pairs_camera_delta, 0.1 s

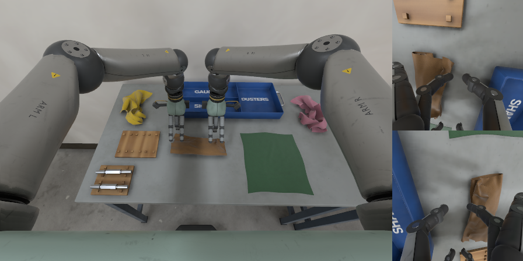R 82 -24 758, 1 69 73, -1 73 -69, 36, tips 0 -28 145, 23 103 129, 0 26 147, -23 103 129. L -82 -28 771, 0 69 72, 1 -72 69, 16, tips 0 18 145, 23 -101 131, 0 -16 147, -23 -103 129. Base. Head 0 54. Camera 667, 0 -58 -82

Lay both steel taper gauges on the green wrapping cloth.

R: position x=+1 y=+1 z=-6 rotation rx=+0.9 ry=+0.0 rz=+0.0 grip=+3 thumb thumb_x=+0 thumb_y=-2 thumb_z=+0 index index_x=+0 index_y=-1 index_z=+1 middle middle_x=+0 middle_y=+2 middle_z=+0 ring ring_x=+0 ring_y=+0 ring_z=+0 | L: position x=-2 y=+0 z=-6 rotation rx=+0.9 ry=+0.0 rz=+0.0 grip=+7 thumb thumb_x=+0 thumb_y=+4 thumb_z=+0 index index_x=+0 index_y=-2 index_z=-2 middle middle_x=+0 middle_y=-5 middle_z=+0 ring ring_x=+0 ring_y=+0 ring_z=+0 | base forward=+0 left=+0 turn_left=+0.0 | head pan=-0.1 tilt=+0.0
